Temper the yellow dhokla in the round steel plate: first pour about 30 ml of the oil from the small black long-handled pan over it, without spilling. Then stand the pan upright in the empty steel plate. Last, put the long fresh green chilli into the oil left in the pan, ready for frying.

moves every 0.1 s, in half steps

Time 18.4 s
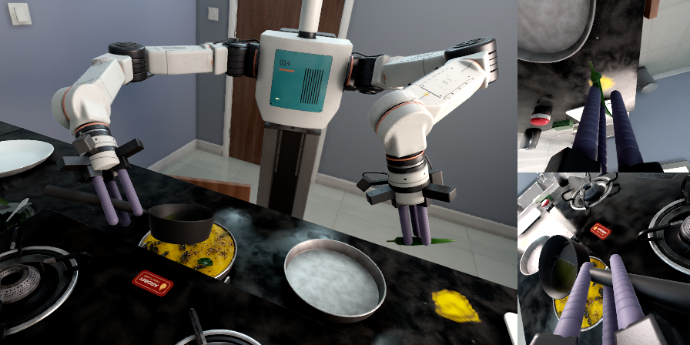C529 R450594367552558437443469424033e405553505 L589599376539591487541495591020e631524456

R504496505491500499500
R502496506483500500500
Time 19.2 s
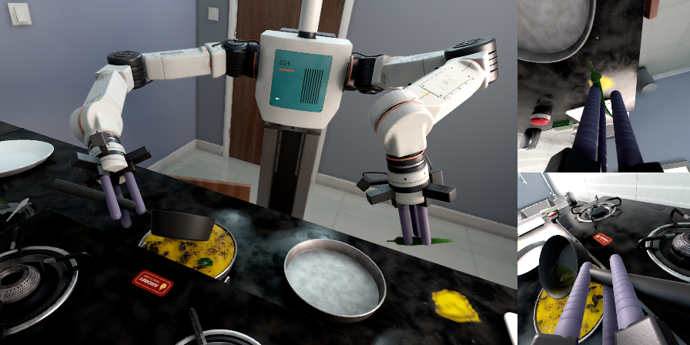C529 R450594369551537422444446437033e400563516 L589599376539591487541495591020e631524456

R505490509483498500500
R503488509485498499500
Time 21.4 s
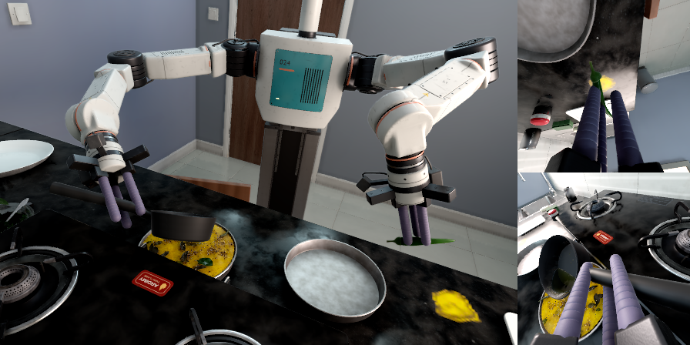C529 R450595368552546428444455431033e402560512 L589599376539591487541495591020e631524456

R501496496531502498500
R501496497523500498500
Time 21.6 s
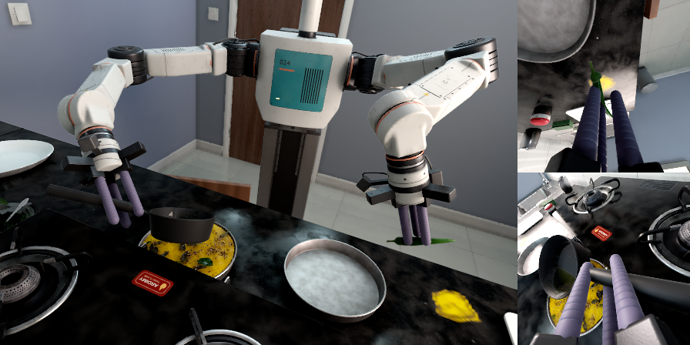C529 R450595367552554434443464426033e404556508 L589599376539591487541495591020e631524456

R502496499514500497500
R503496501508500497500
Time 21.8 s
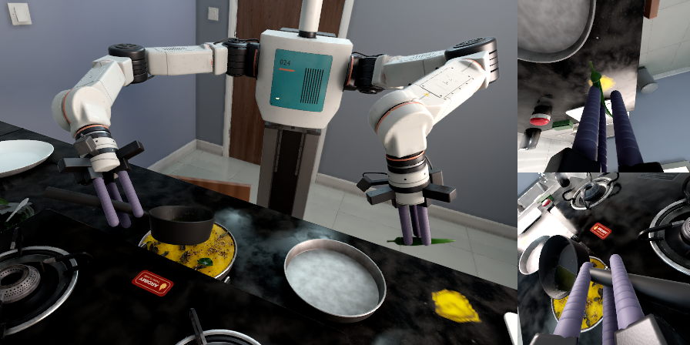C529 R450595367552558437443469424033e406555505 L589599376539591487541495591020e631524456

hold
hold
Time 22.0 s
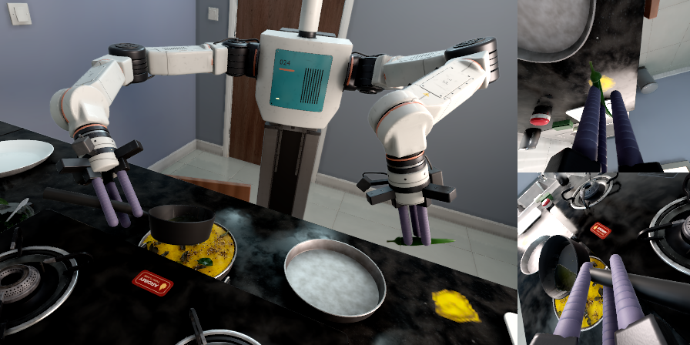C529 R450595367553559438443470423033e406554505 L589599376539591487541495591020e631524456

hold
hold
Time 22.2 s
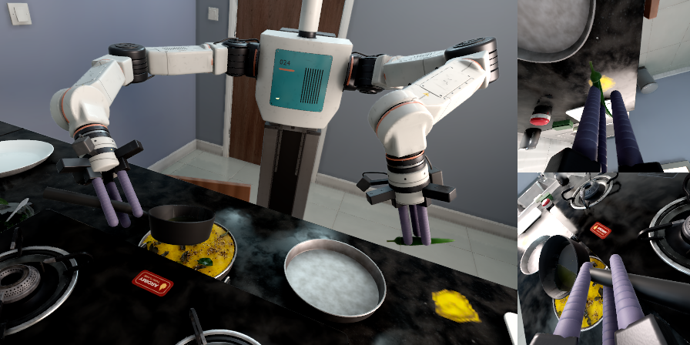C529 R450595367553558438443470423033e406554505 L589599376539591487541495591020e631524456

R514498504502502499500
R529500505504502499500
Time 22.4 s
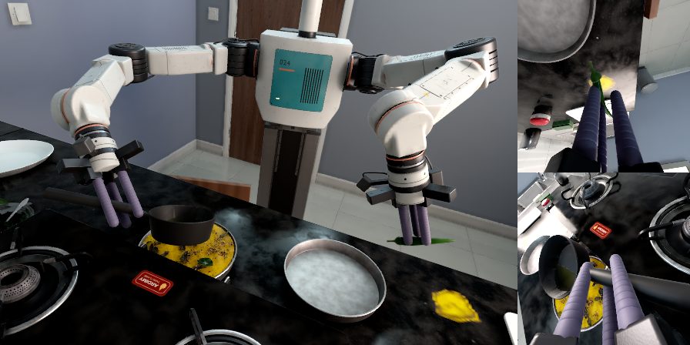C529 R451595367552559438443470424033e406554505 L589599376539591487541495591020e631524456

R554504504506502498500
R574508506510504499500
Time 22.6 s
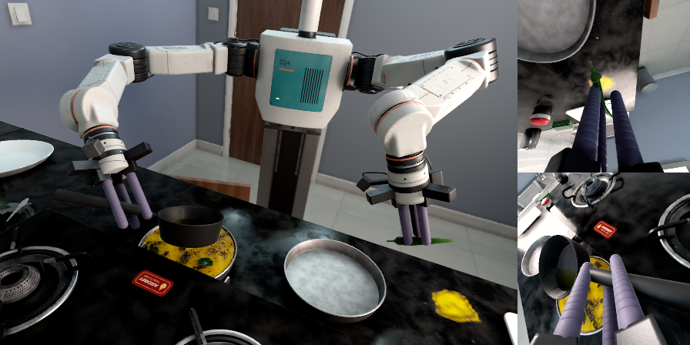C529 R456596367552560439442472423033e407553504 L589599376539591487541495591020e631524456

R591512506512506498500
R600514507514506497500
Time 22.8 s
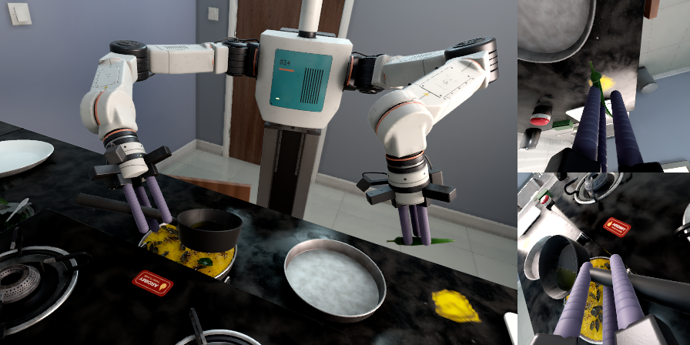C529 R466598367550563441440476424033e409551501 L589599376539591487541495591020e631524456

R604514508516504497500
R604512508516504497500
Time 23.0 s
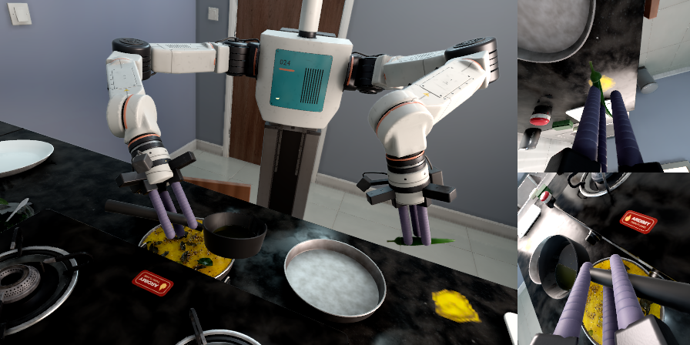C529 R477600368550566443438481424033e412549497 L589599376539591487541495591020e631524456

R603514509514506497500
R603516509514506497500
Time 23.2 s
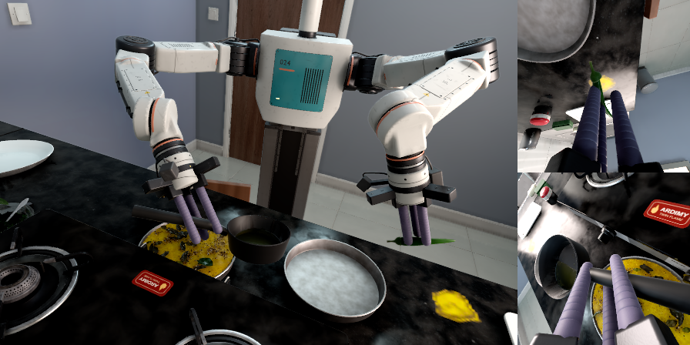C529 R489602368549569446436486424033e416547492 L589599376539591487541495591020e631524456

R603514509514506497500
R603514509516506497500
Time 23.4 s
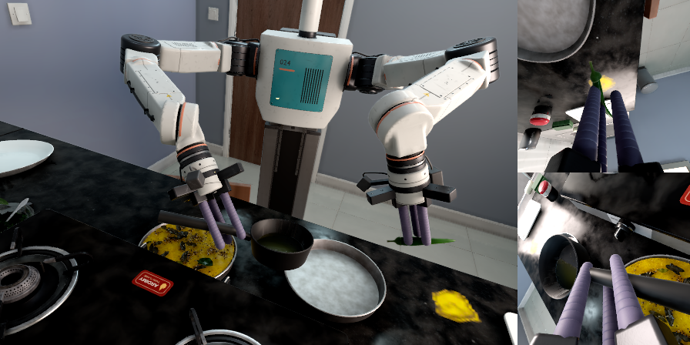C529 R497604369548571448435489425033e422545487 L589599376539591487541495591020e631524456

R603514509516504497500
R598516508514504497500
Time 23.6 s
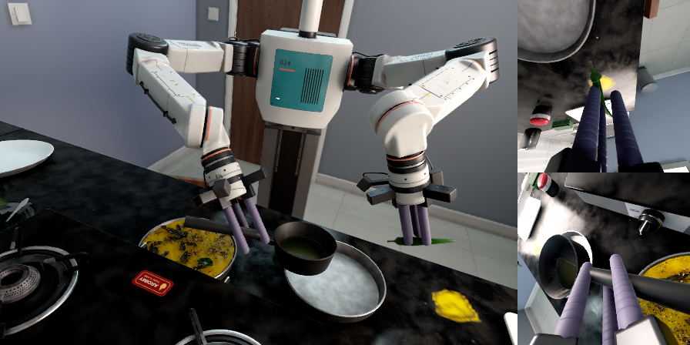C529 R511606369548574452433495426033e429544482 L589599376539591487541495591020e631524456

R583524507511506496500
R562532508508504497500
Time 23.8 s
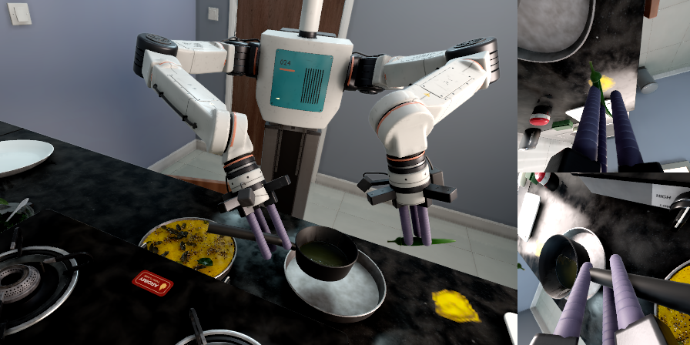C529 R521609370547576455431499427033e435543478 L590599376538591487541495591020e631524456

R536540506
R518544504501500497500
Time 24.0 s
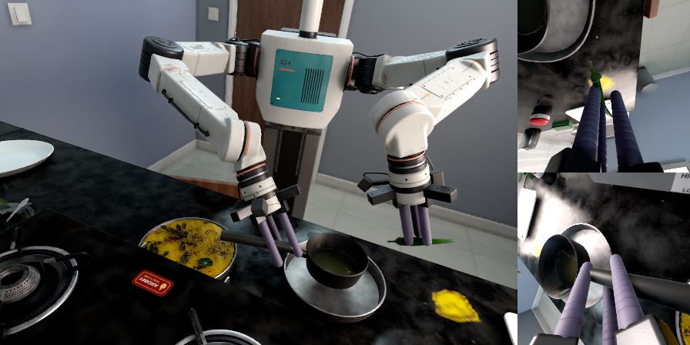C529 R526614370546577456431500428033e438545476 L590599376538591487541496591020e631524456

R506538504
R501530504
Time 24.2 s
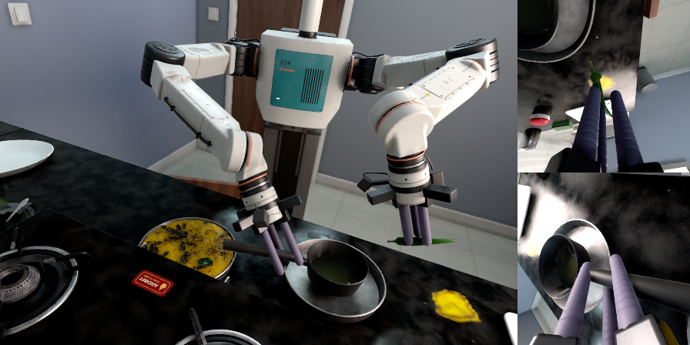C529 R527619370547577456431501428033e439548475 L589599376538591487541495591020e631524456

R499516503
R499506504
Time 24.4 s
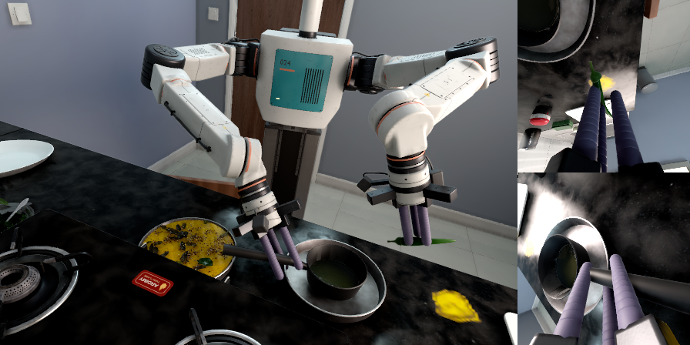C529 R527621370548576456431502428033e439549475 L589599376538591487541495591020e631524456

hold
hold
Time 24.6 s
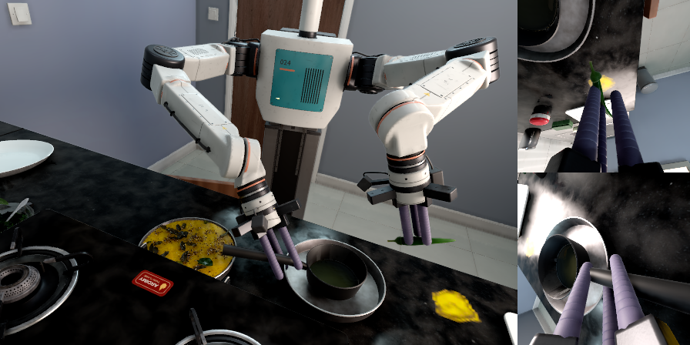C529 R527621370548576456431502428033e439550475 L590599376538591487541496591020e631524456

hold
R499504503501500502513
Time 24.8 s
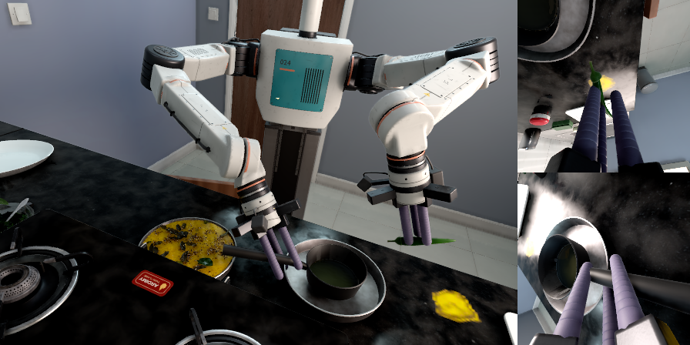C529 R527621370548576456431502428033e439550475 L589599376538591487541496591020e631524456

hold
hold
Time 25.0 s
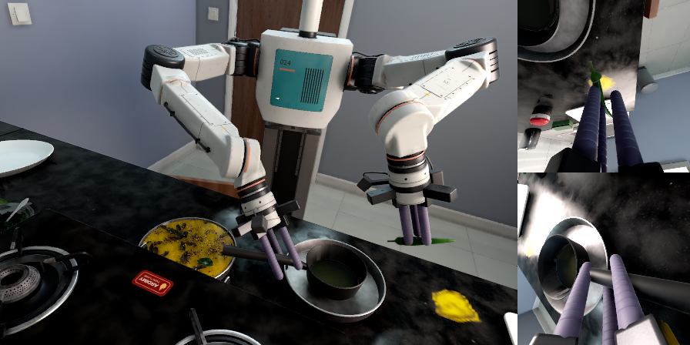C529 R527622370548576456431502428039e439550475 L589599376538591487541496591020e631524456

hold
R499494504
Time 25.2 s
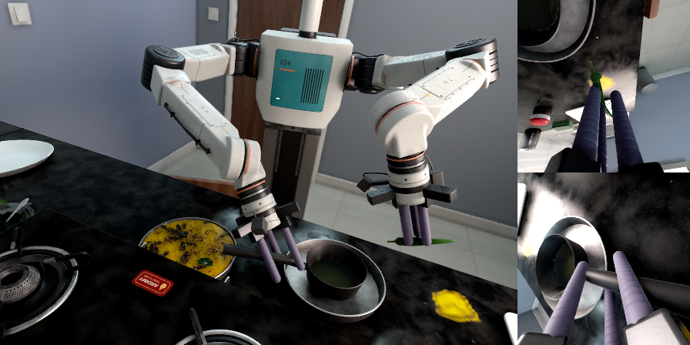C529 R527622370547576456431502428046e439550475 L589599376538591487541495591020e631524456

R497486510
R495476515 L499496503
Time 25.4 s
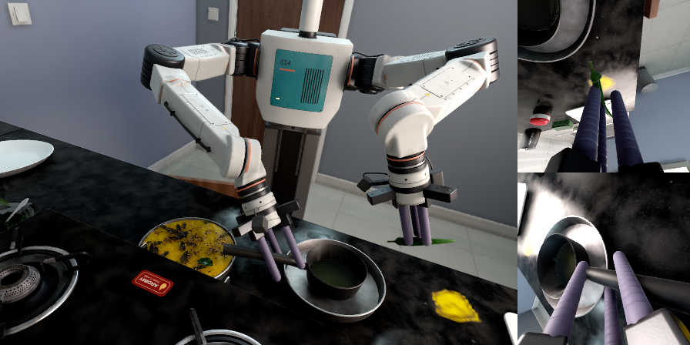C529 R527621371547576456431501428046e439549475 L589599376538591487541495591020e631524456

R489460523 L491498503500502500500
R484446533 L479502501500504500500
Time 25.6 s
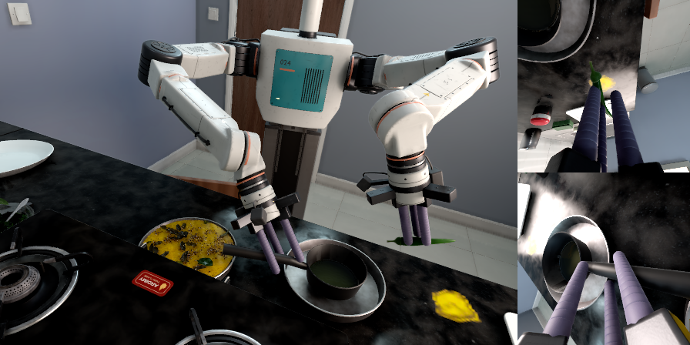C529 R526617373547576456431501428046e436546477 L589599376538591487542495591020e630524456

R471436538 L461504499500506500500
R458436538 L446508498500508500500e461518484
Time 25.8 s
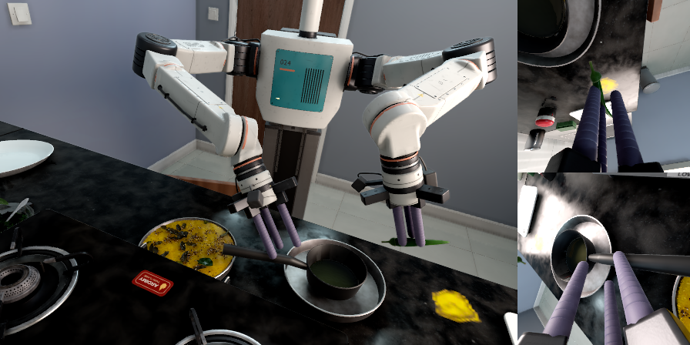C529 R523611377547576456431501428046e432542480 L585600375538592486544495590020e627524455

R440446534 L432512499498510501500e450522479
R424458526 L424514495498510501500e442522480
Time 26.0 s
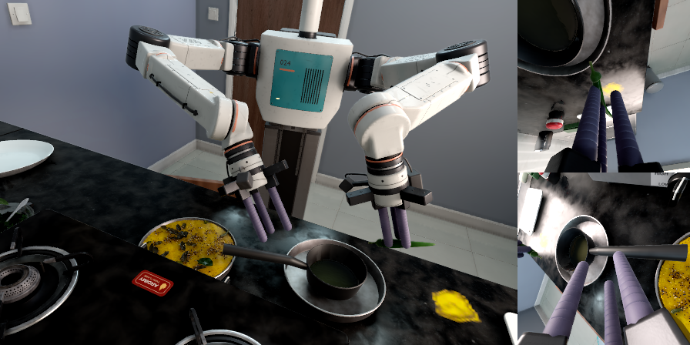C529 R516604380547576456431501428046e426539485 L578602375537592485547495588020e623526453

R410468521 L421512494500512500500
R402474517 L424514495500512500500
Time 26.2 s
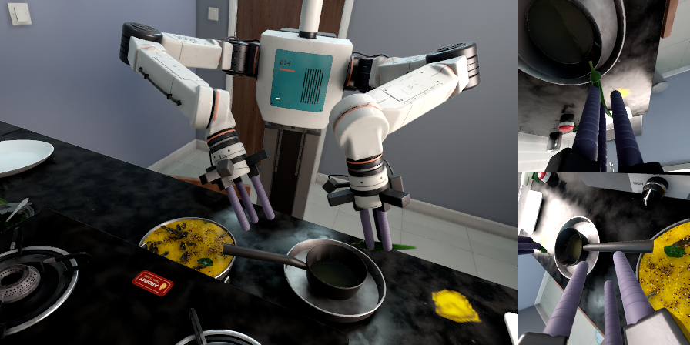C529 R507601383547576456431501428046e419538490 L569603374537592484551495586020e616527452

R410478517 L431510497498510501500
R424482514 L444508496498508501500
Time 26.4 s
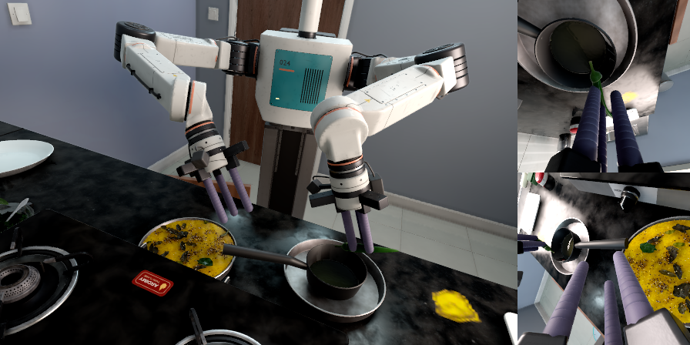C529 R496599384547576456431501428046e414539496 L560605373536591482554495584020e610528451

R446486510 L461506499498506501500e463522492
R468490507 L477504500
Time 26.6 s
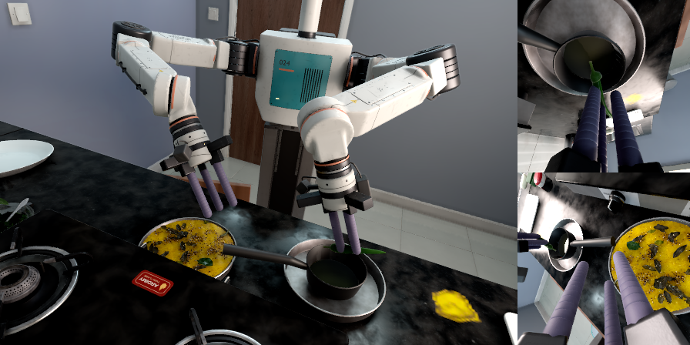C529 R489597385548576456431501428046e411539499 L555605373536591481556495583020e606530450

R488494502501500502500 L494502500501502502500
L501498502
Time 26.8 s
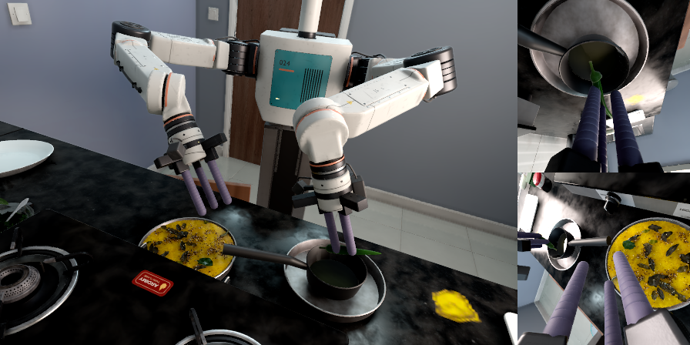C529 R487597385547576456431501428046e411539500 L554606372536591481557495582020e605530450

hold
hold
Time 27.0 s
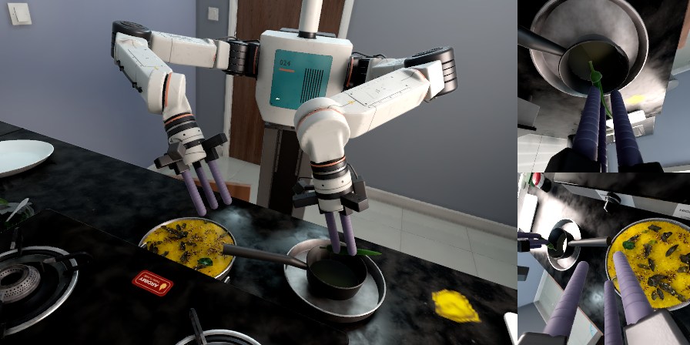C529 R487597385547577456431501428046e411539500 L554606372535592481557495582020e605530450

R501498504 L501498502
hold
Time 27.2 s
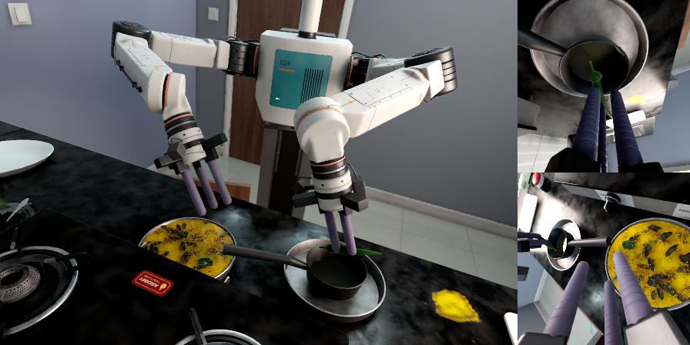C529 R487597385547577456431501428046e411539500 L554606372535592481557496582020e605530450

hold
hold
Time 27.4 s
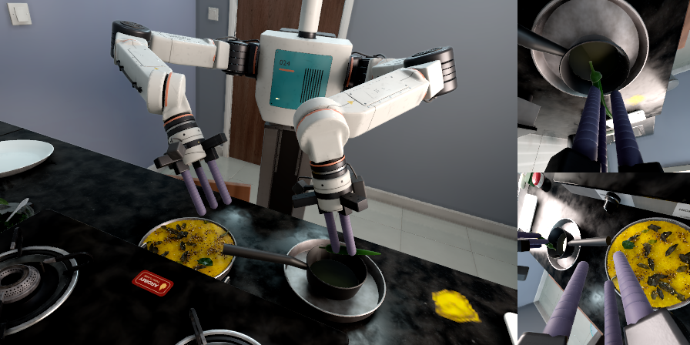C529 R487597386547577456431501428046e411539500 L554606372535592481557496582020e605530450

hold
hold
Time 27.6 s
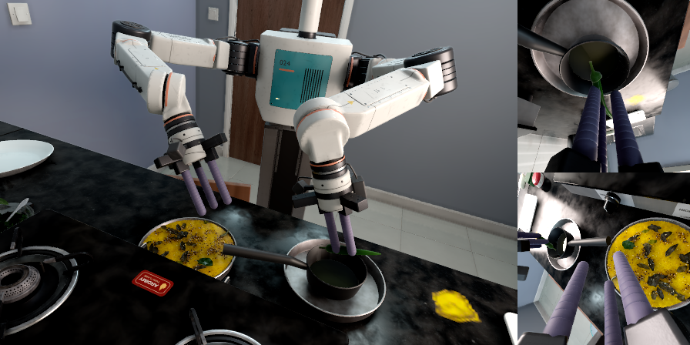C529 R487597385547577456431501428046e411539500 L554606372535592481557496582020e605530450

hold
L503504501
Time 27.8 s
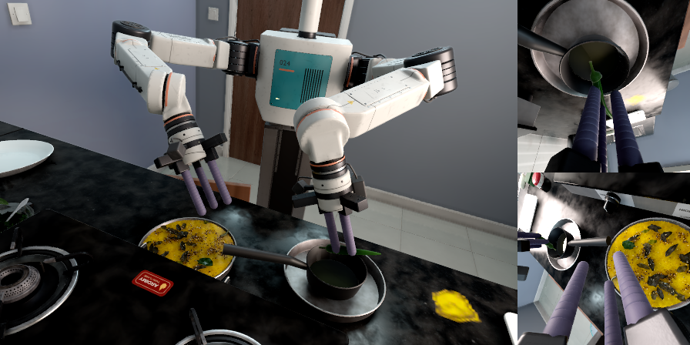C529 R487597385547577456431501428046e411539500 L554606372535592481557496582020e605530450

L501514502
L499528503498498501500
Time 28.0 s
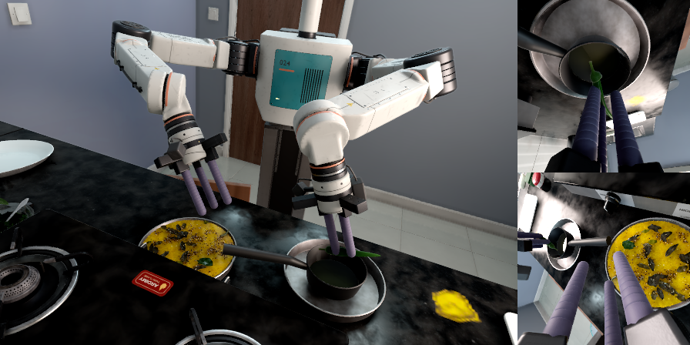C529 R487597386547577456431501428046e411539500 L554608372535592481557496582020e604531449

L499538503
R501498502 L497542503
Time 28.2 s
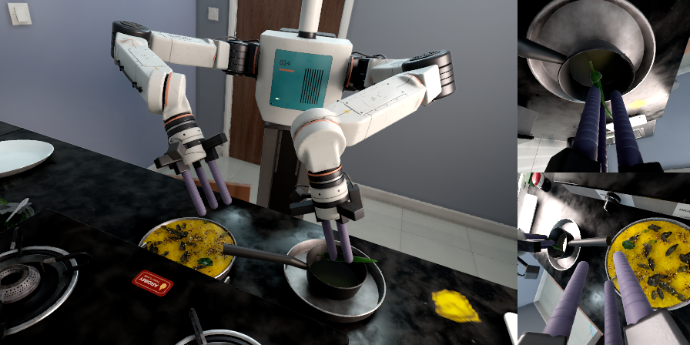C529 R487597385547577456431501428046e411539500 L553612372535592480556496583020e604533449

L496542501500498500500
L496534501e485532495
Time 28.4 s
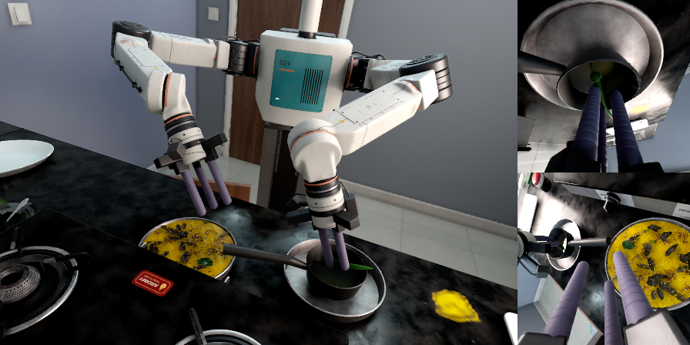C529 R487597385547577456431501428046e411539500 L553616372535592481556496583020e602535449

L499526503
L501516504
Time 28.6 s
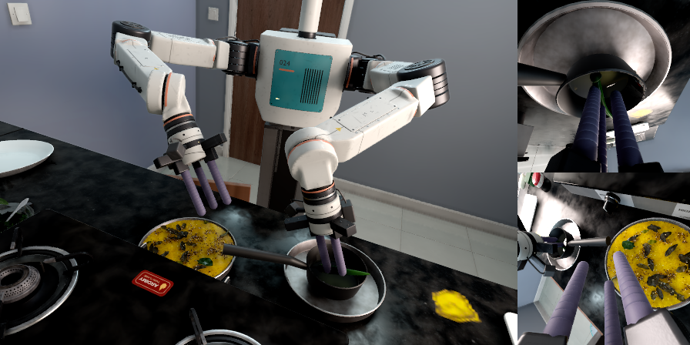C529 R487597385547577456431501428046e411539500 L552620372536591481555496583020e602538448

L501506504
hold
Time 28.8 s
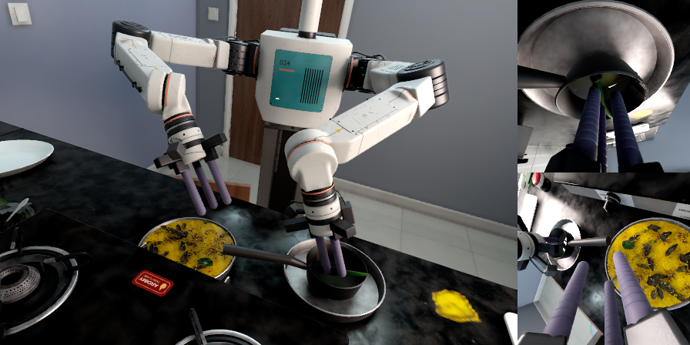C529 R487597386547577456431501428046e411539500 L552621372536591481555496583020e602538448

hold
hold
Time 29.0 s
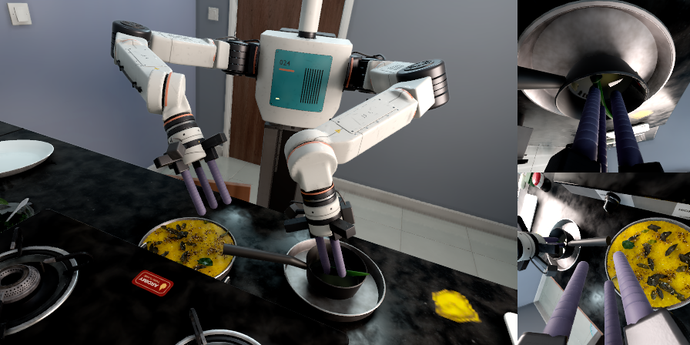C529 R487597386547577456431501428046e411539500 L552621372536591481555496583020e602538448

L501502502500500500512
L501502504
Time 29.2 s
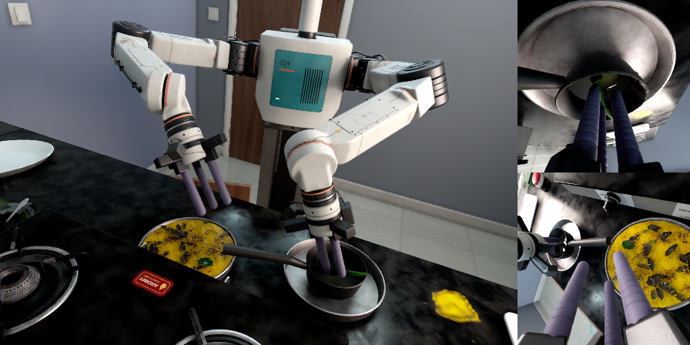C529 R487597385547577456431501428046e411539500 L552621372536591481555496583020e602538448

hold
hold
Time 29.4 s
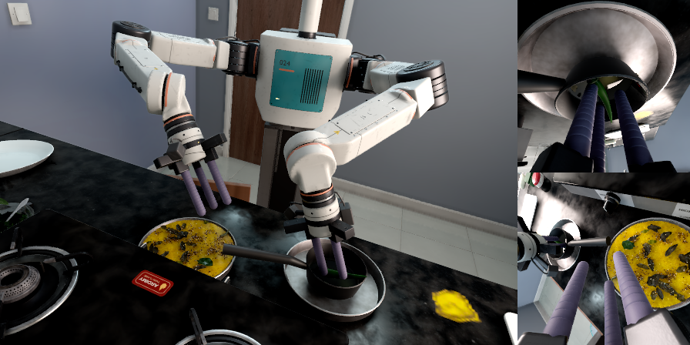C529 R487597385547577456431501428046e411539500 L552622373536591481555496583032e602538448

L503496501
L501488502
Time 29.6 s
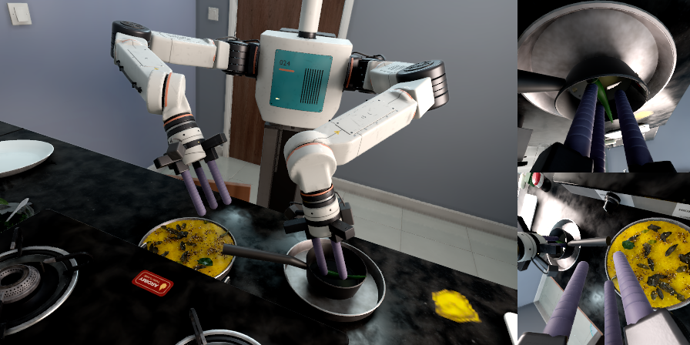C529 R487597385547577456431501428046e411539500 L552621373536591481555496583032e602538448

L499480504
L496466506
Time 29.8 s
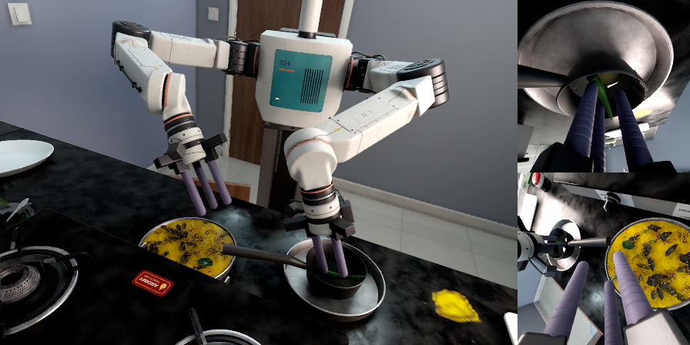C529 R487597385547577456431501428046e411539500 L552620373536591481555496583032e602537448

L494452508
L493436515e498476505
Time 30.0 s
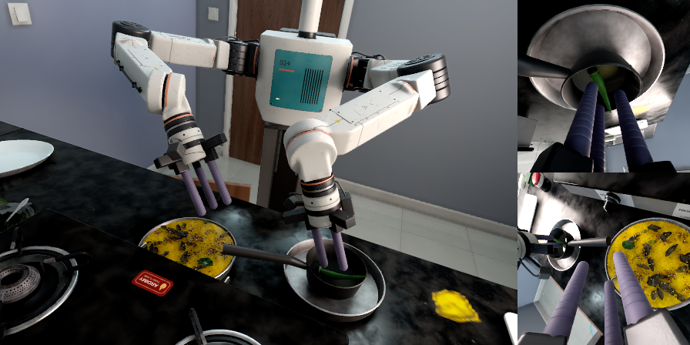C529 R487597385547577456431501428046e411539500 L551616373536591481555496583032e602534449

L495426521e502472506
L495420527
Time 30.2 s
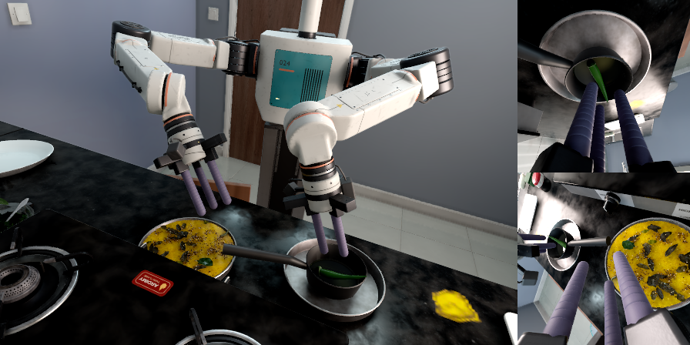C529 R487597385547577456431501428046e411539500 L550607375536591480555496583032e603530450

L494420532
L496428531
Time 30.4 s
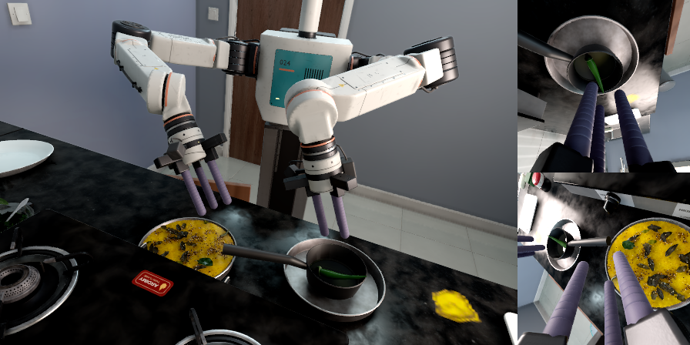C529 R487597385547577456431501428046e411539500 L549598379535591480555497583032e604524452

L498442526e501474510
L500460519e499488504
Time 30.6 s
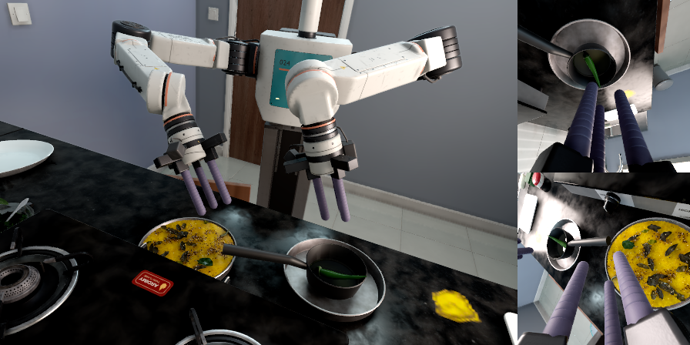C529 R487597386547577456431501428046e411539500 L549592381536591480555497583032e605520453

L500476513
L501488508
